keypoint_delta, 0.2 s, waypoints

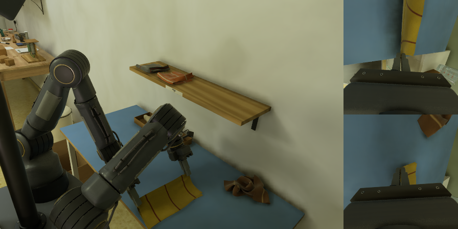R 110 738 838, 41 84 -34, 56 -53 -64, 3. L -85 739 665, 47 83 -28, 56 -53 -63, 3. Base. Camera 784, 3 48 88, 100 -6 0

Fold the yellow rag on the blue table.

R471529534517487482519476480 L471529533515481486522480479 B500499500
